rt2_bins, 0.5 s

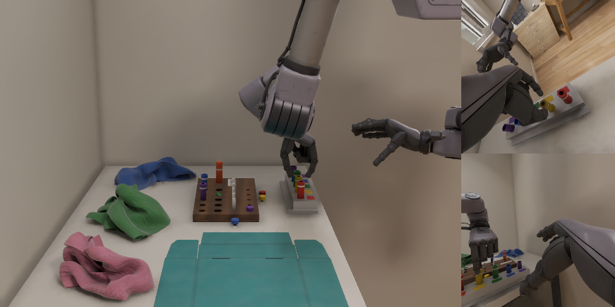R 489 60 131, -6 89 -44, 70 35 62, 96, tips 15 -12 123, 26 105 124, 5 106 125, -16 106 122, -40 102 103. L 389 248 86, 1 -2 -100, -8 100 -2, 16, tips 16 -25 124, 22 -68 125, 5 -43 73, -11 -40 65, -27 -38 58. Base. Camera -1129 424 533, 97 0 -25, 0 -100 0

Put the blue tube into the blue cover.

0 128 128 128 128 128 128 0 128 128 128 128 128 128 128 128 128 128 128 128 128 128 128 143 186 140 129 129 163 213 128 128 128 128 128 128 128 128 128 128 128 129 128 128 129 128 128 128
